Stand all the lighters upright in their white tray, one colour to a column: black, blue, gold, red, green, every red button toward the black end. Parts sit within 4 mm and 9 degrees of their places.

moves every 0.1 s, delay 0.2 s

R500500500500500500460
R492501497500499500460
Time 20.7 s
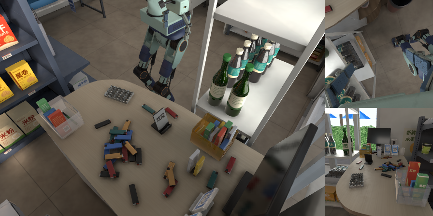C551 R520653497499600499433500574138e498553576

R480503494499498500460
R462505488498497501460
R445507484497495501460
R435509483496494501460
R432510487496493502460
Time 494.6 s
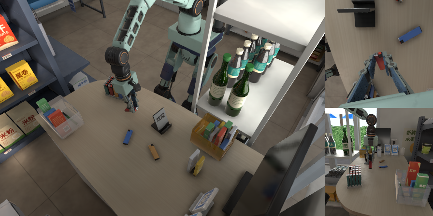C551 R468694409526596488452502412022e488597490

R495500495478500461500
R495502495479500464500
R496505496482501469500
R498508498489501480500
R500510500
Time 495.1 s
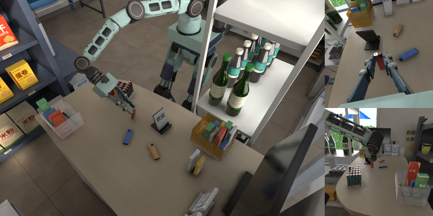C551 R465694406577550459453500412022e468636498

R501510500
R500508500500500500517
R500505500
hold
hold
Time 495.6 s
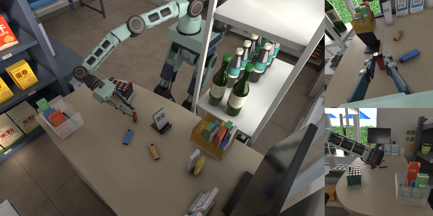C551 R465698406580543457453500412030e469645496

hold
hold
R500492500
R500482500501501500500
R500471500507504500500
R500468500516507499500
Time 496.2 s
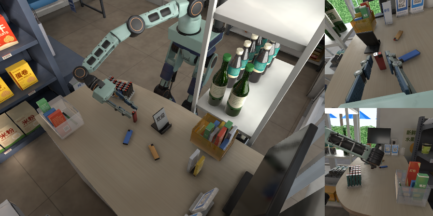C551 R465696406580543457453500412040e468641498

R500475500526513499500
R501488499533518499500
R501495500535522500500
R501499499535524500500
R502499500534526501500
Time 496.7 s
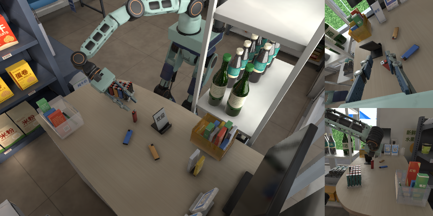C551 R466684406571559461434535433040e470618499

R502499499532527502500
R501498499530529503500
R501499499529531503500
R502499499526532504500
R502499499525534506500
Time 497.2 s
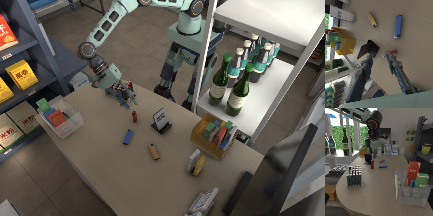C551 R466683406551581472416554504040e482603492

R502499499523534507500
R502500499521534507500
R502500499518535508500
R502500499516536509500
R502499499514536510500
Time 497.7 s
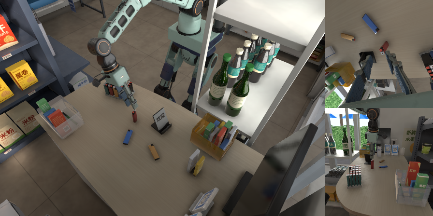C551 R467683405527595485439529573040e498593485

R503500499513536511500
R503501499511536512500
R502501498509536513500
R502503499507536514500
R502505499505535514500
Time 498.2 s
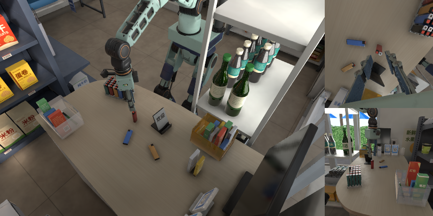C551 R469683405501600498499502600040e514592476

R502513499502527512500
R501521499501517508500
R500520500501508504500
R500513500500503501474
hold
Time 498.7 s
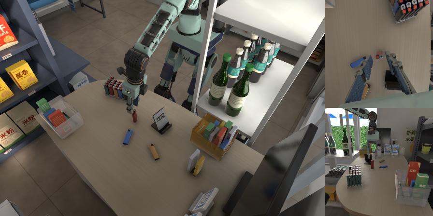C551 R469690404483598509547500588040e524597470

R500501500
hold
hold
hold
hold
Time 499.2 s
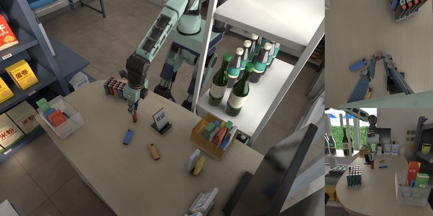C551 R469692404483598509548501588021e524597469

R500500500500500500490
hold
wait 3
R500492500
R499480502500497500500
R497460508498487499500
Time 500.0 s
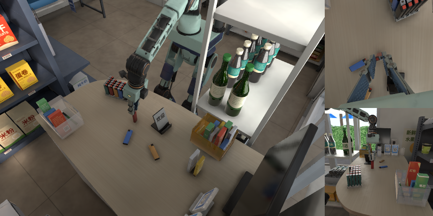C551 R469692404483598509548500588020e524597470

R494447516497476498500
R490448529497469499500
R485460541497466500500
R482475550498466500500
R480486556498468501500
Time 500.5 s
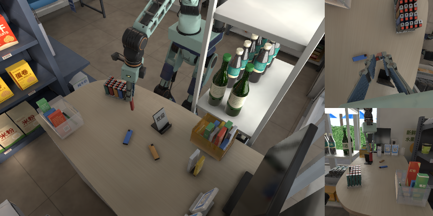C551 R466669414482598497511505599020e524574489

R479494557498471502500
R479498556498472503500
R481502551498474503500
R483505546498476504500
R485508541498477505500
